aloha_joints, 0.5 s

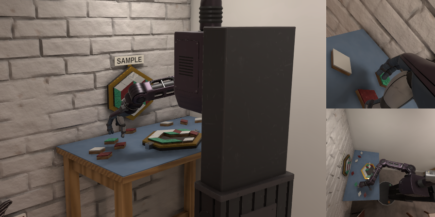R joints 69 17 -94 90 32 -62 68, 545 57 66, 6 1 -100, 94 33 6, 48, tips 13 9 105, 20 70 105, 5 70 105, -8 34 56, -18 32 50. Torso joints 729. Base. Camera -828 720 494, 82 -53 -21, -54 -84 0
[1.207, 0.302, -1.634, 1.569, 0.551, -1.074, 1.195, 0.60, 0.013, 0.009, 0.105, 0.020, 0.070, 0.105, 0.005, 0.070, 0.105, -0.008, 0.034, 0.056, -0.018, 0.032, 0.050, 0.729, 0.000, 0.000, 0.000]

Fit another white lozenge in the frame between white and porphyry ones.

[1.191, 0.053, -1.662, 1.215, 0.743, -0.850, 0.886, 0.60, 0.013, 0.009, 0.105, 0.020, 0.070, 0.105, 0.005, 0.070, 0.105, -0.008, 0.034, 0.055, -0.017, 0.032, 0.050, 0.730, 0.000, 0.000, 0.000]
